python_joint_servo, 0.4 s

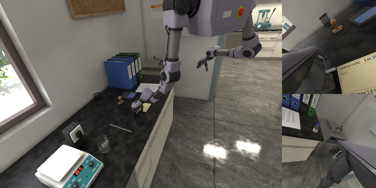R joints -17 23 99 19 -44 5, 387 -400 183, 0 0 -100, 100 0 0, 96, tips 15 -12 123, 26 105 124, 5 106 125, -16 106 122, -40 102 103. L joints -3 4 45 -56 -31 101, 344 373 6, -1 0 -100, -59 -81 0, 13, tips 16 -27 108, 23 -66 109, 5 -43 74, -11 -40 66, -27 -38 59. Torso joints 737. Base. Camera -570 715 758, 79 -34 -51, -45 -89 -10
right.servo_j([-0.297, 0.409, 1.730, 0.339, -0.776, 0.090])
right.gripper.move(0.096)
right.move_thumb(0.015, -0.012, 0.123)
right.move_index(0.026, 0.105, 0.124)
right.move_middle(0.005, 0.106, 0.125)
right.move_ring(-0.016, 0.106, 0.122)
right.move_little(-0.040, 0.102, 0.103)
left.servo_j([-0.057, 0.073, 0.783, -0.971, -0.543, 1.760])
left.gripper.move(0.013)
left.move_thumb(0.016, -0.027, 0.108)
left.move_index(0.023, -0.066, 0.109)
left.move_middle(0.005, -0.043, 0.074)
left.move_ring(-0.011, -0.040, 0.066)
left.move_little(-0.027, -0.038, 0.059)
torso.move(0.737)
base.move(0.000, 0.000, 0.000)

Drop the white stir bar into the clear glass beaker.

right.servo_j([-0.297, 0.411, 1.730, 0.341, -0.776, 0.091])
left.servo_j([-0.028, 0.077, 0.700, -1.043, -0.509, 1.846])
left.gripper.move(0.010)
left.move_thumb(0.016, -0.030, 0.108)
left.move_index(0.023, -0.064, 0.109)
left.move_middle(0.005, -0.043, 0.075)
left.move_little(-0.027, -0.037, 0.060)
